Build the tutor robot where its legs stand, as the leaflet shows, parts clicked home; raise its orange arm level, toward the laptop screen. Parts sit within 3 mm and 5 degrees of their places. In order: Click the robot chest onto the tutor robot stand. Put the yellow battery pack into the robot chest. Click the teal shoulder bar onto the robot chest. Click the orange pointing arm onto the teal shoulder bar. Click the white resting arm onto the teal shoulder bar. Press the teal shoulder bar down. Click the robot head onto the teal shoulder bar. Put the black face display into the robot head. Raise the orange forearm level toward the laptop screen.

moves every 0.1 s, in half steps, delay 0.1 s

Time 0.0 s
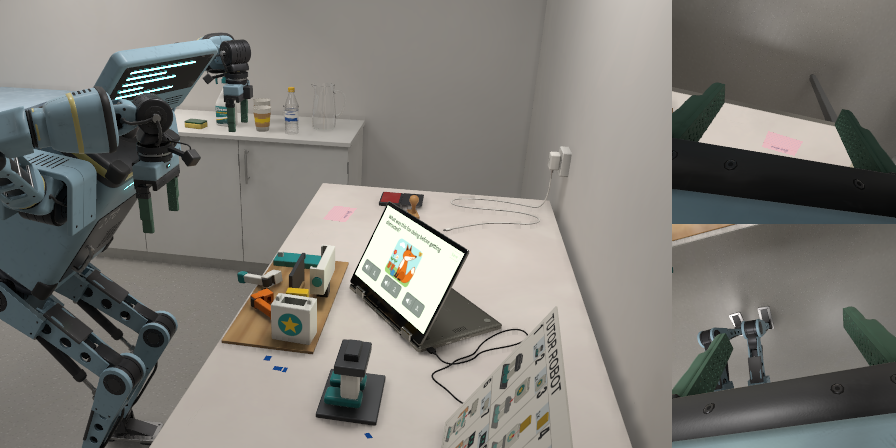C522 R415621545500600499483499402110e344575516 L428616719500600500516500599110e375577773

hold
R500496500 L500496500
R500488500e498488502 L500488500e505498505
R498478500e495474503 L498478500e507490507
R498470500e495464505 L498470502e505478505
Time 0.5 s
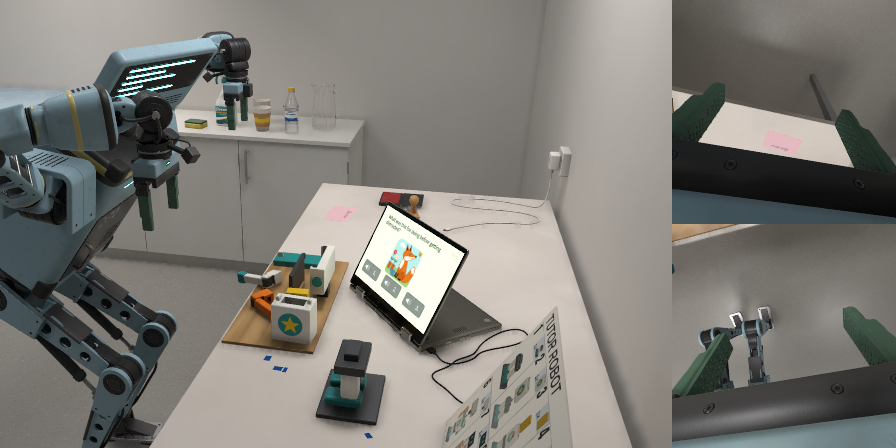C522 R415618545500600499483499402110e344572516 L428613719500600500516500599110e376576773

R500460502e497458506 L500462502e504470503
R500452502e497454507 L500452500e502464500
R500450500500500498500e495454507 L500450498e500460498
R500456498e495458505 L500456500500500498500e498462500
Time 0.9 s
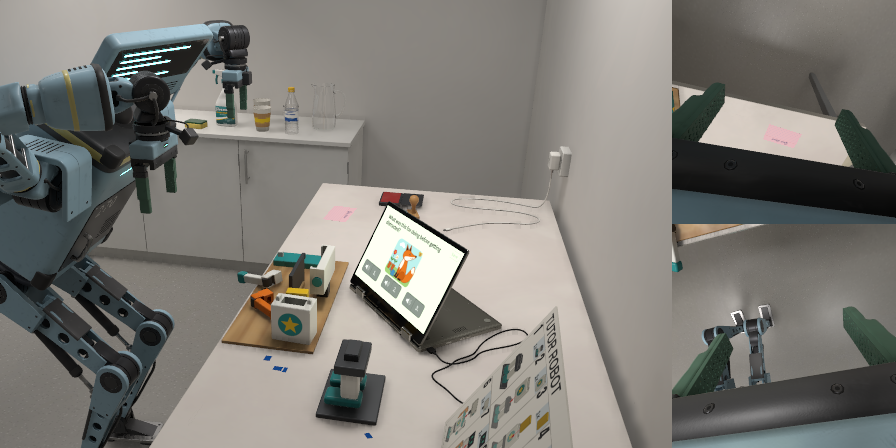C522 R415609545500600499483500402110e343565518 L428604720501600500516500599110e377570774

R500460500e499458504 L500460500e498464500
R500460500e499458504 L500460500e498462500
R500458500e499456506 L500460500e498460498
R500462500e499458506 L500462500e498460500
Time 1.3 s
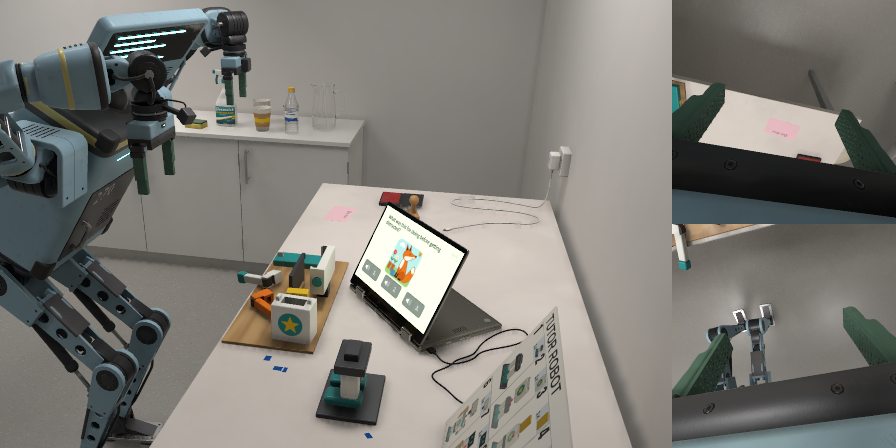C522 R414599545501600500483500402110e342553519 L428594720501600500516500599110e376559773

R500460500e499458504 L500460500e498460500
R500456500e497456504 L500456500e498458500
R500456500e497454506 L500456500e496456499
R500460500e497456506 L500460500e496458499
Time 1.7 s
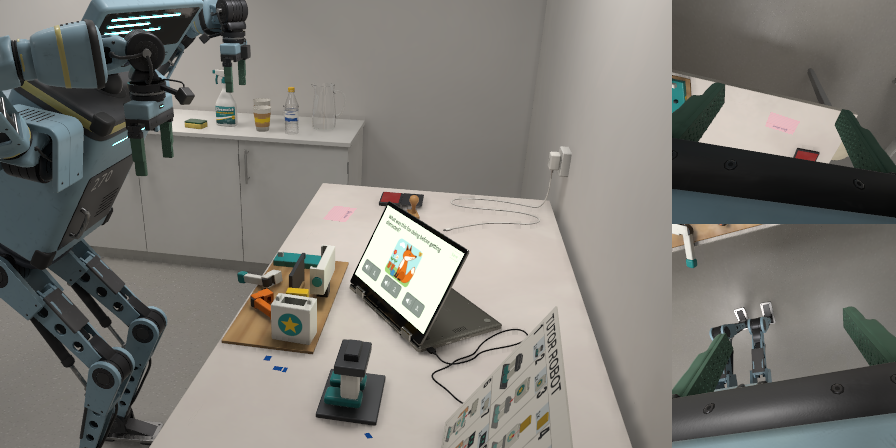C522 R414589545501600500483500402110e342543520 L428584720501600500516500599110e376550773

R500460500e497458504 L500460500e496460499
R500456500e497456504 L500456500e496458499
R500458500e497454506 L498458500e496456499
R500460500e495454505 L498460500e494456499
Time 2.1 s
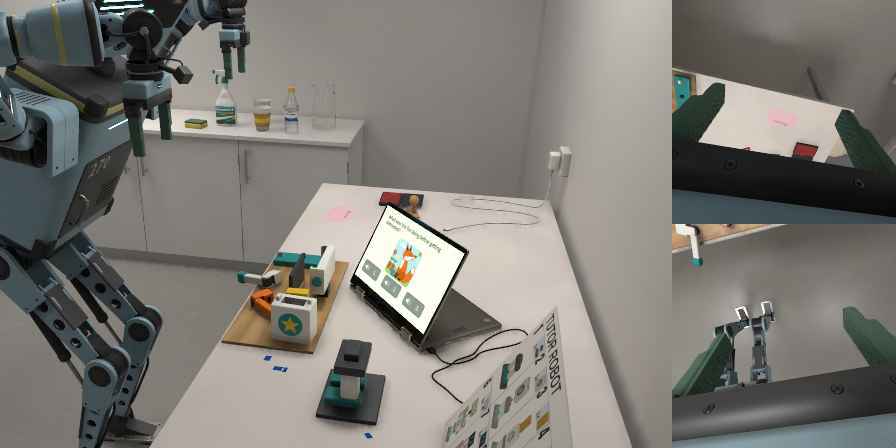C522 R414580545501600500483500401110e341533521 L428575720501600500516500599110e375541773

R498462500e495456503 L500462500e494456499
R498460500e495454503 L500460500e494454499
R500460500e497452506 L500460500e494452499
R502460500e497450507 L502462500e492452499
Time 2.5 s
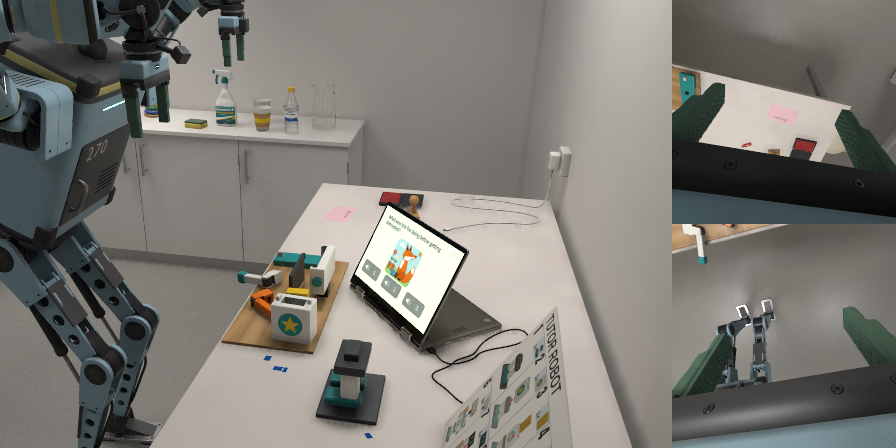C522 R414571545501600500483500402110e340523522 L427566720501600500516500599110e374530772

R502466500e499452506 L502468500e494452499
R502478500e499456504 L502476500e494454499
R502490500e502472502 L502488498500500502500e498470500
R502500498500500502500 L502500498
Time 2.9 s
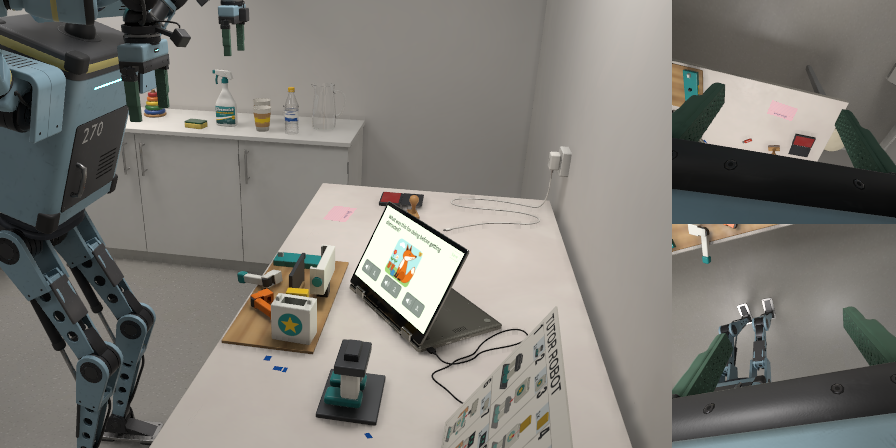C522 R415566545501600500483500401110e340514524 L428561719501600500516500599110e373521772

R502504498 L502502500
hold
hold
hold
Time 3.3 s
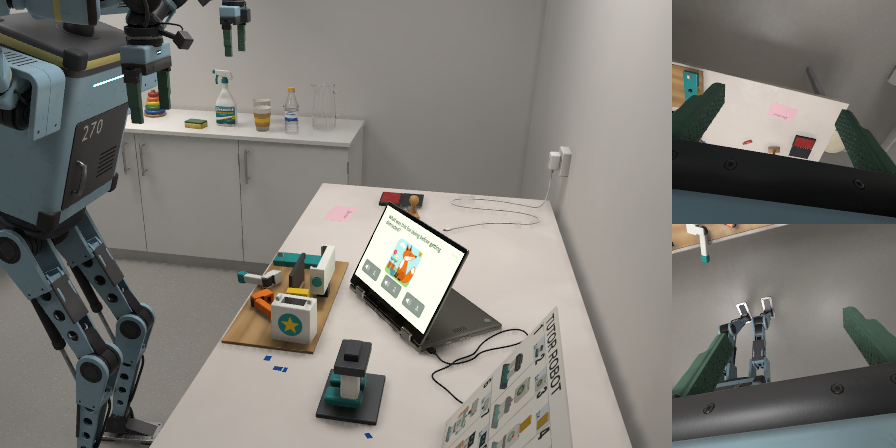C522 R415567545500600499483499402110e341514524 L428562719500600500516500599110e374521772

hold
B501499500
B501497501
B502494501
B504491501
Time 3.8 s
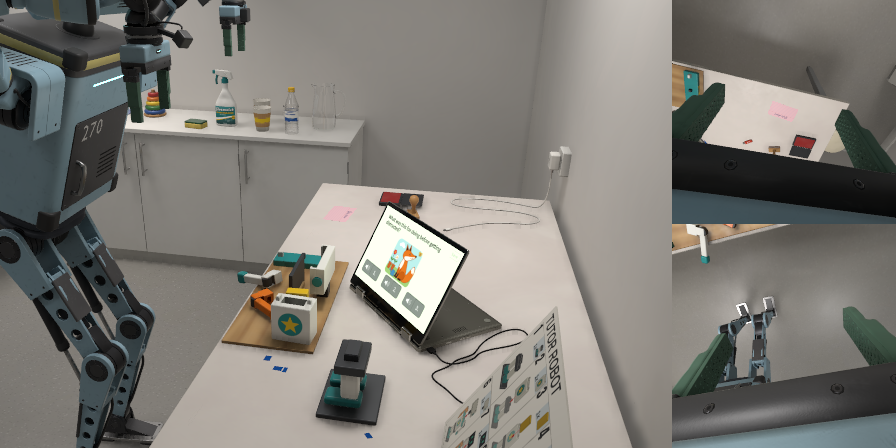C522 R415567545500600499483499401110e342514522 L428562719500600500516500599110e374521770

B505489501
B505487502
B506485503
B508482503
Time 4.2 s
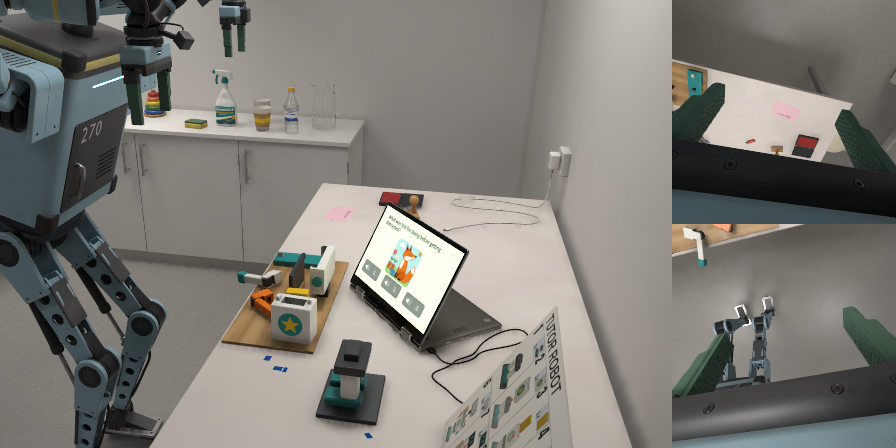C522 R417567539500600499483499401110e344514516 L429562714500600500516500599110e374521765

B509480503
B509478503
B510477503
B511475504
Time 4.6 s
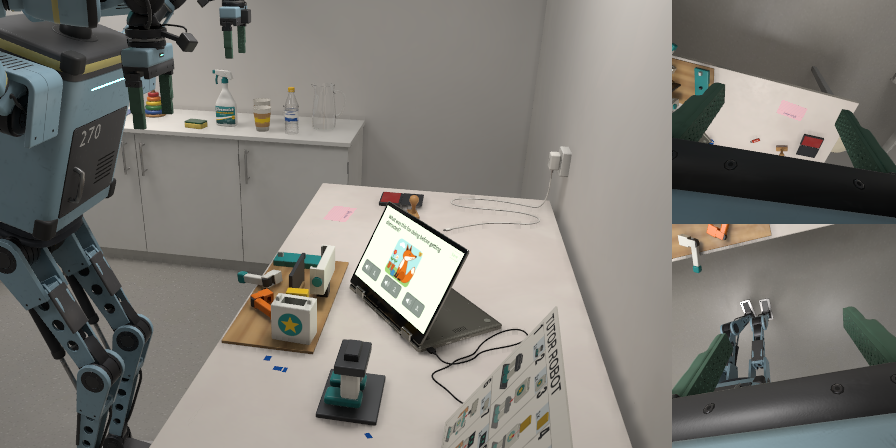C522 R421567531500600499484499401110e348514507 L431561705500600500515500599110e376521755

B512473504
B512471504
B513469505
B514467505
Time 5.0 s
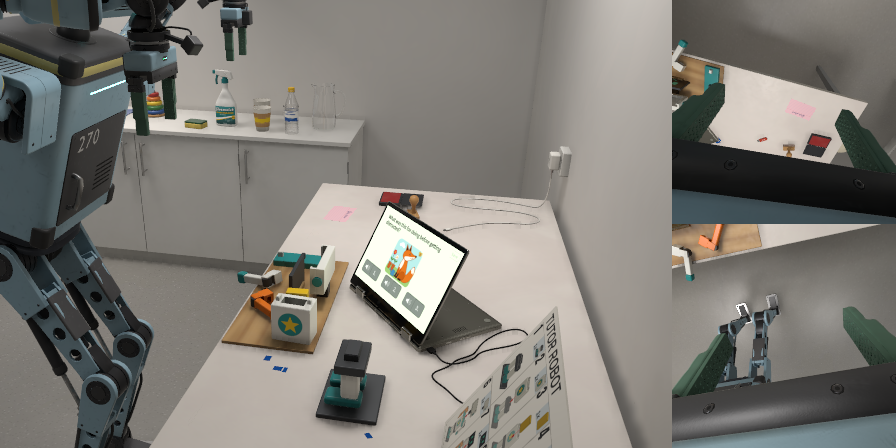C522 R424567521500600499485499401110e351514497 L433561695500600500514500599110e377521746

B514466505
B515465505
B516464506
B516463506
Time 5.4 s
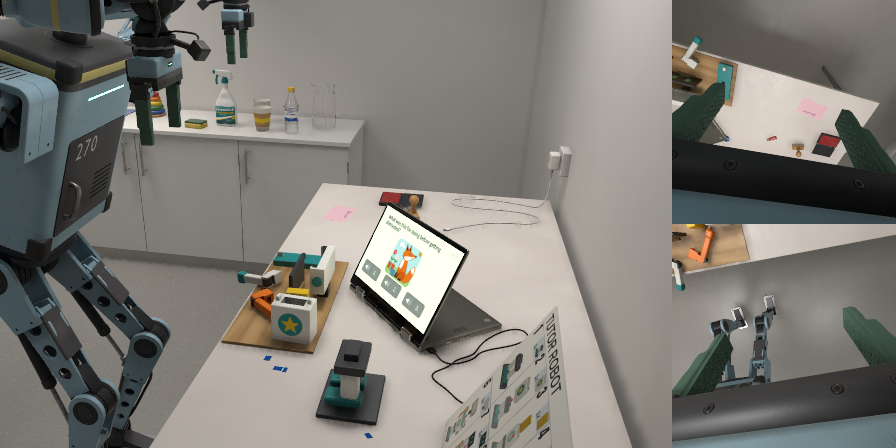C522 R431567504500600499487499401110e359514478 L436561679501600500512500599110e380521727

B516463506
B516462505
B517461506
B517460506
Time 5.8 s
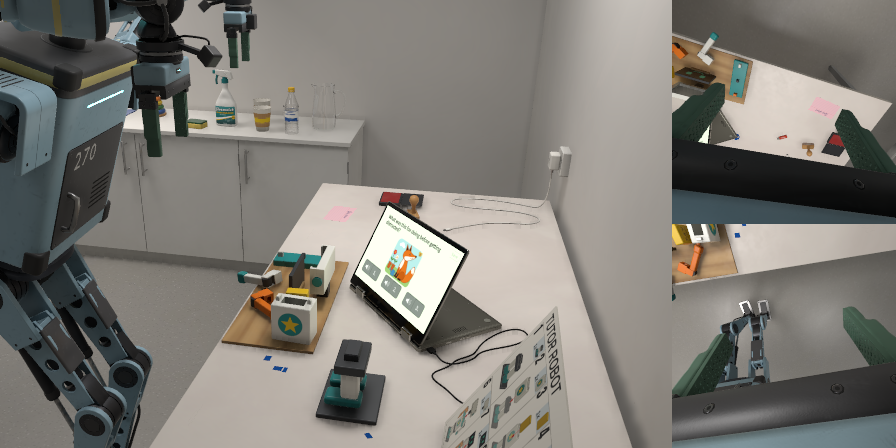C522 R438567489500600499489499401110e366514461 L440561664501600500510500599110e383521710

B517460506
B517460506
L500500500 B517460506
B517461506
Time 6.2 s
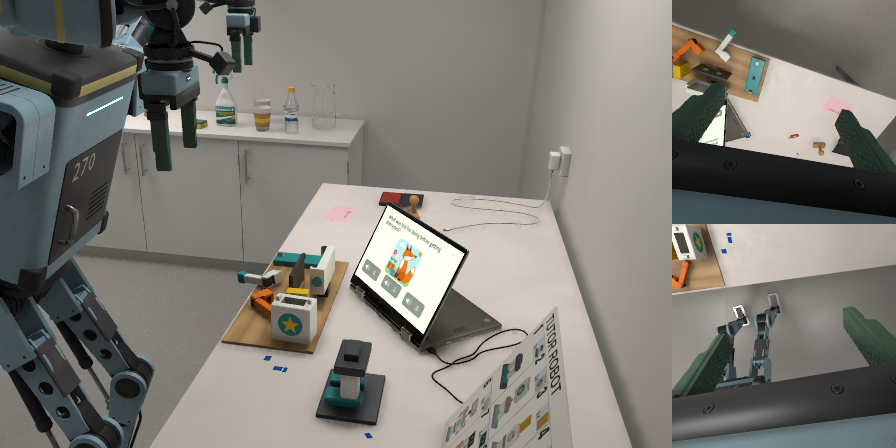C522 R445567472500600499491499400110e375514443 L444561647501600500508500600110e386521692

B517461506
B517461506
B516462506
B516463506
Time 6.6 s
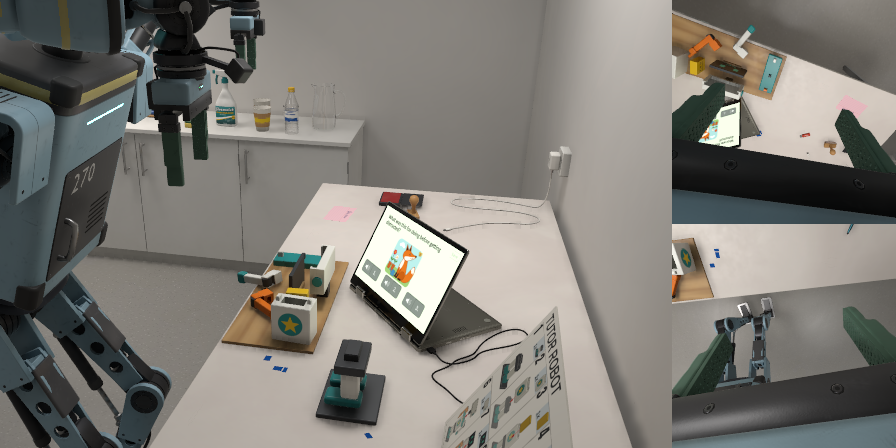C522 R453567456500600499493499400110e383514425 L449561631500600500506500600110e390521675

B515463505
B515464505
B515466505
B514467505
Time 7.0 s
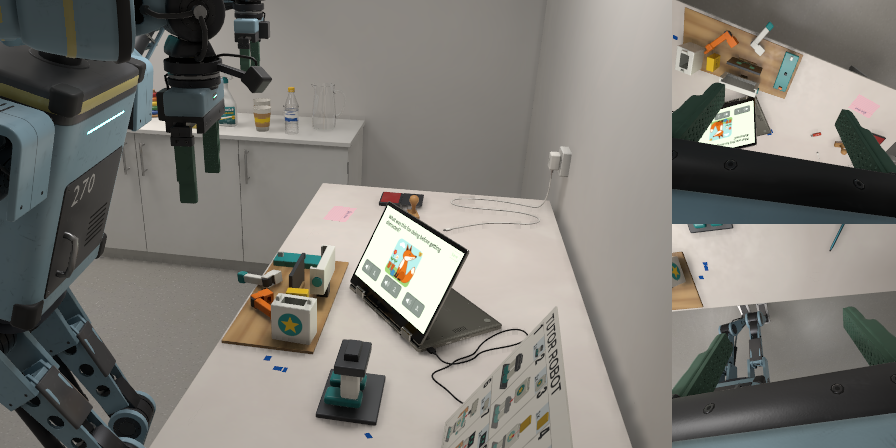C522 R459567443500600499494499400110e388514413 L453561618500600500505500600110e393521663

B513468505
B513470505
B513472504
B512473504
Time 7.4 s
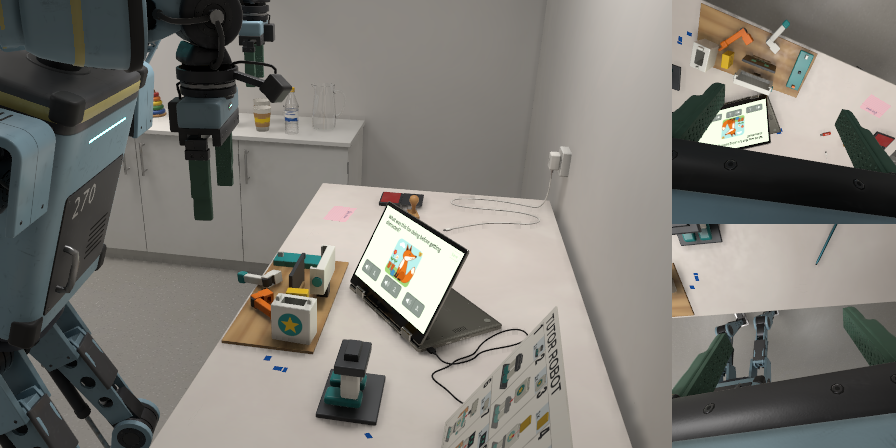C522 R466567430500600499496499400110e396514399 L457561605501600500503500600110e396521650

B510475504
B509477504
B509479503
B508481503
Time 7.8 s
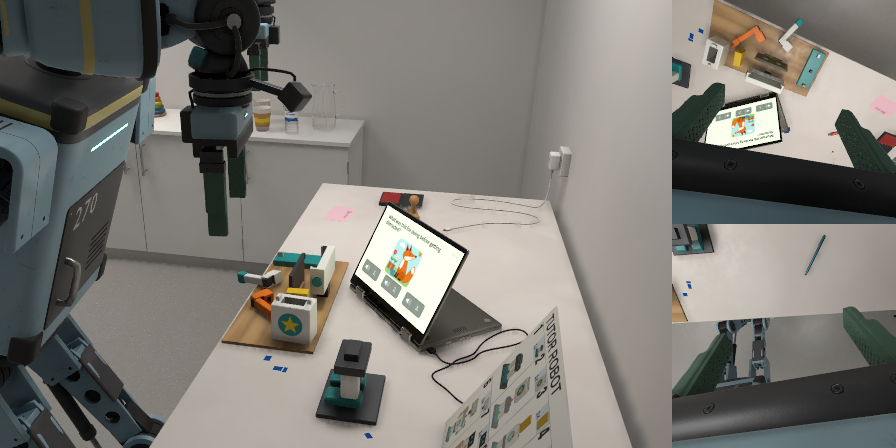C522 R471567420500600499497499400110e401514389 L460561594500600500502500600110e399521639

B507484502
B506486502
B505488502
B504490502
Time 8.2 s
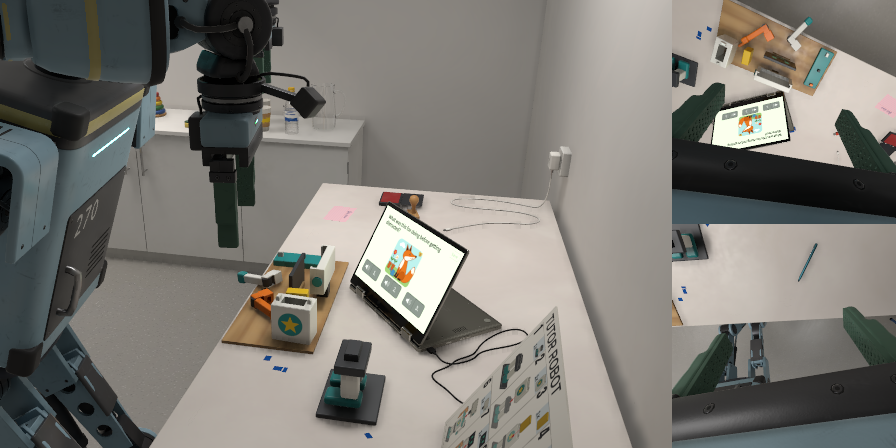C522 R475567413500600499498499400110e406514380 L463561587500600500501500600110e401521630

B503493501
B502495500
hold
hold
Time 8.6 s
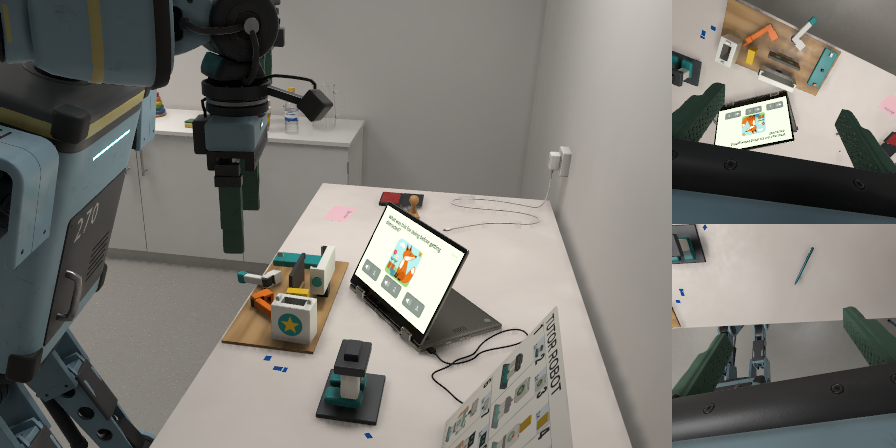C522 R477567410500600499498499400110e407514378 L464561584500600500501500600110e402521628

hold
hold
hold
hold
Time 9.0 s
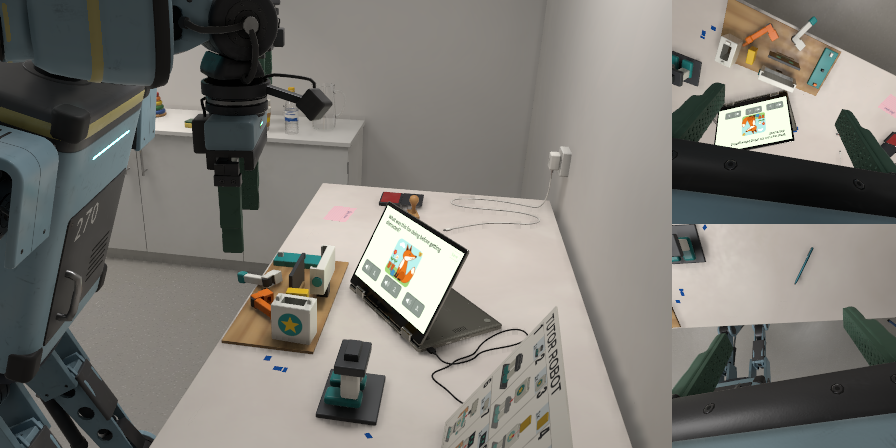C522 R477567410500600499498499400110e407514378 L463561585500600500501500600110e402521628

hold
L500502500496496499500
L501504496492492499500
L503508494488488498500
L506510491482484499500e490510510
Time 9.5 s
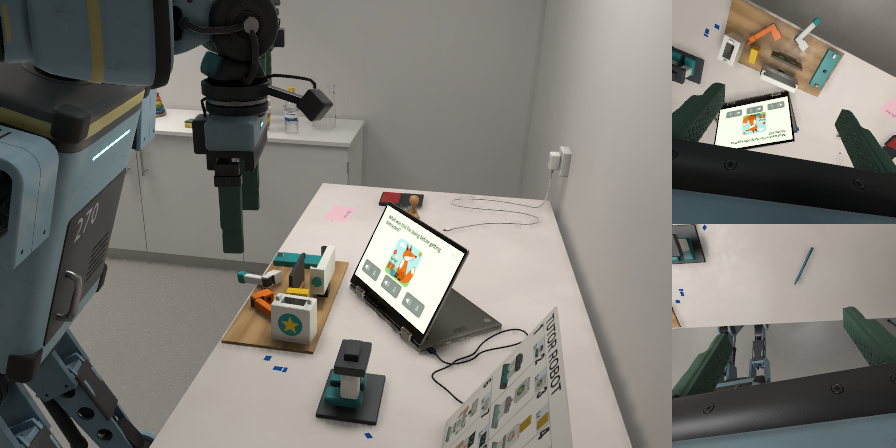C522 R477567410500600499498499400110e407514378 L463562584501600497498503600110e401522629

L506512489476478499500e486514512
L507510485472472499500e485522515
L510512481467468500500e484528519
L512508480461464501500e481532523
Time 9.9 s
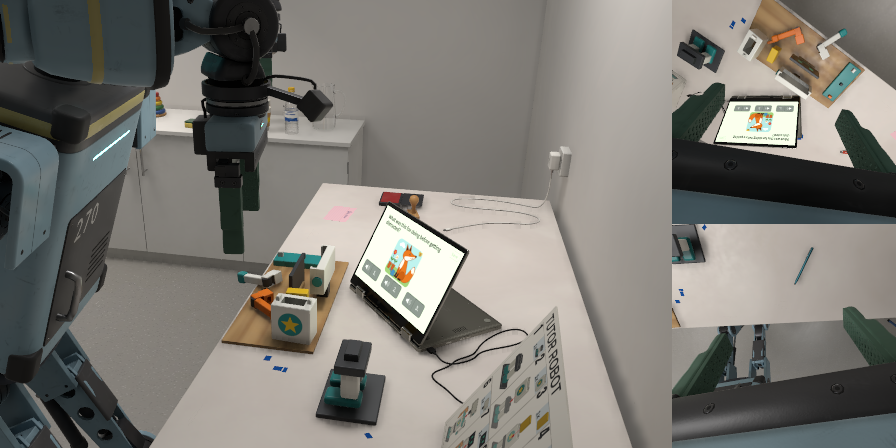C522 R477567410500600499498499400110e407514378 L465564582504598481482520596110e399526631

L517508477455458504500e481538525
L521504474450454507500e483544525
L526500472445452512500e485550526
L530494471440448515500e487558526
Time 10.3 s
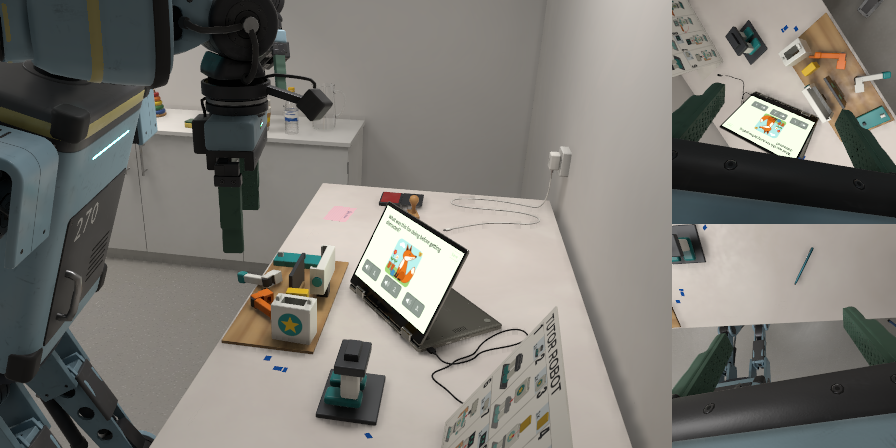C522 R477567410500600499498499400110e407514378 L469566575513584448450551570110e394537638

L534488472435446520500e487562524
L539482475430448527500e492564523
L547478478424448534500e498568520
L552476483419450542500e503572517
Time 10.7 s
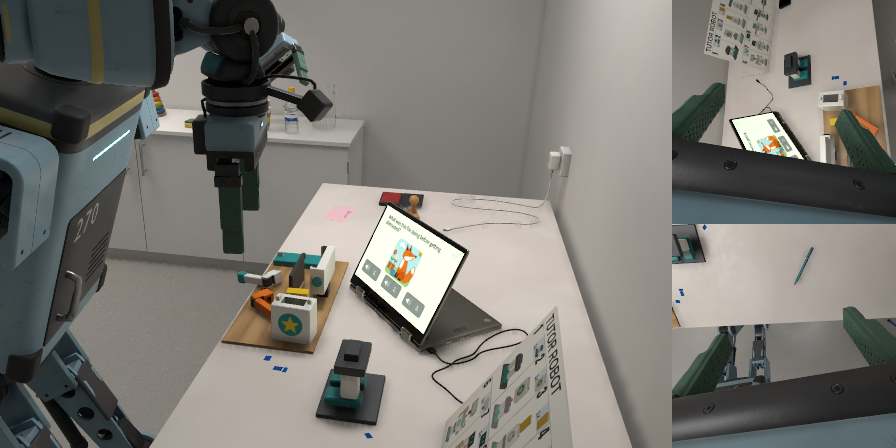C522 R477566410500600499498499400110e407514378 L477562569527553420421560513110e393550643

L555480488416452547500e508580514
L560480493412456555500e512582510
L564488494411462561500
L570498495410466568500e529574499
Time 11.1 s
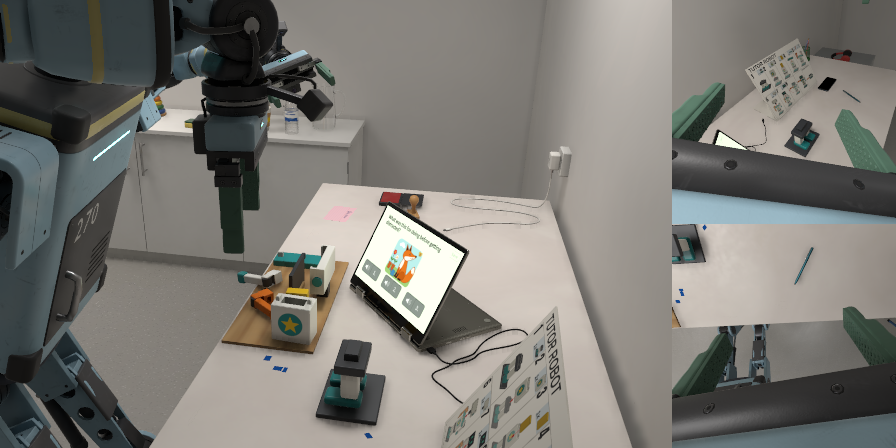C522 R477567410500600499498499400110e407514378 L488558567543516411411523461110e394563645

L574514494409472574500e540578493
L574524487408478576500e545572488
L572540477409482581500e550566483
L568556464413486583500
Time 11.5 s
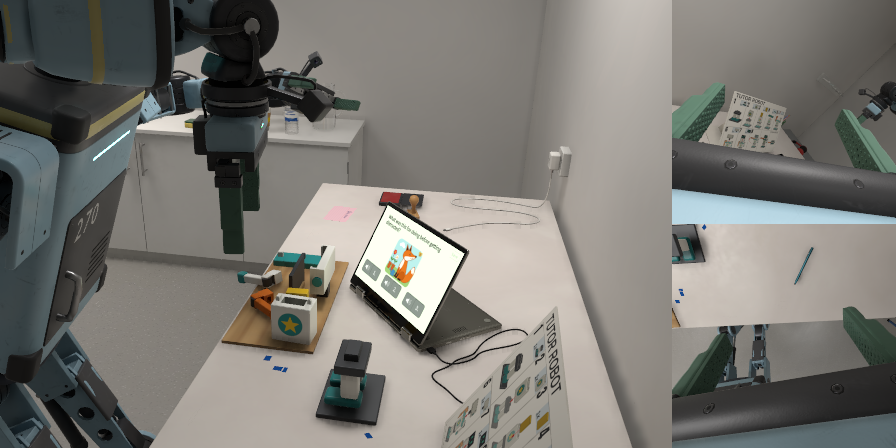C522 R477567410500600499498499400110e407514378 L506561565563484424435435460110e405583642

L560572450418490586500
L553582437424492589500
L542590431430492591500e563534467
L531598431438490592500e561522467
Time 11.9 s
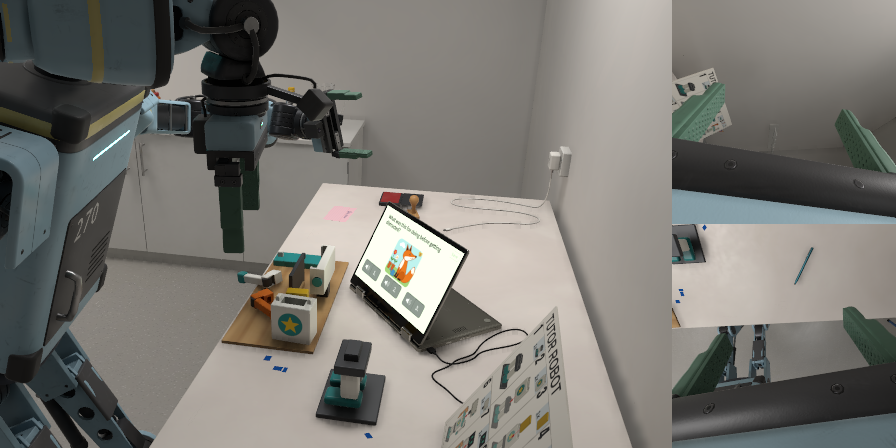C522 R477567410500600499498499400110e407514378 L517575555576488437488401504110e415592638

L520600437444486593500e557510468
L506604444452482595500e555500470
L493606450460480594500e552492471
L478606455471476590500e550488473
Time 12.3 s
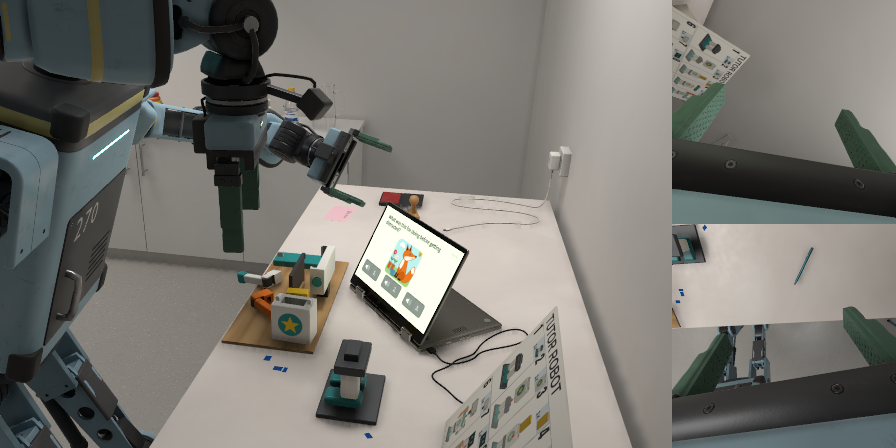C522 R477567410500600499498499400110e407514378 L522596541580519443550426546110e428595630

L463600460480474586500e548482472
L449594468486472583500e546480474
L441586477493472578500e542478473
L436578486501472571500e540476473
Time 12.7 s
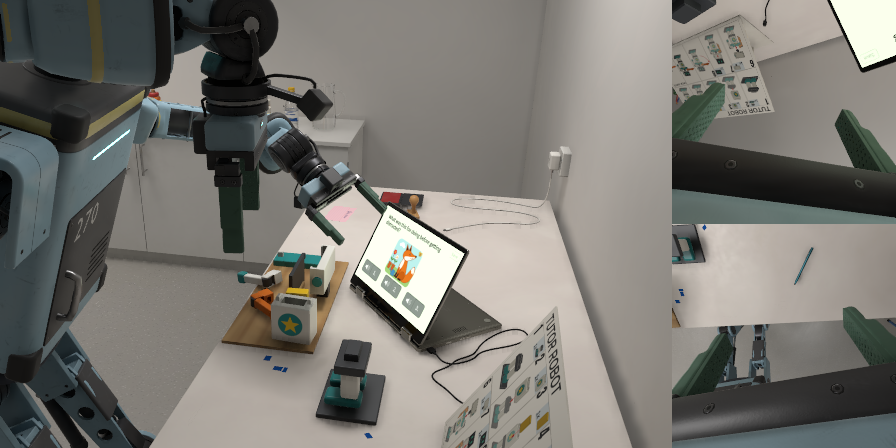C522 R477567410500600499498499400110e407514378 L515619532565559451571479568110e438592624

L434564496508472563500e535474474
L430556503514472558500e533476476
L433542510517472550500e529476477
L436534516520474545500e526476479
